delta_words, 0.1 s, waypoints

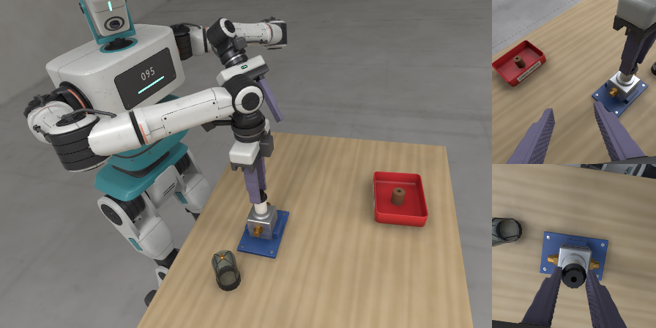R -44 565 584, 0 100 1, 33 0 94, 36. L -5 493 766, 38 77 -52, -81 0 -59, 58. Base. Camera 713, -8 63 77, 99 13 0

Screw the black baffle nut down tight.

R right 1 ccw 39 L right 0 B500500500
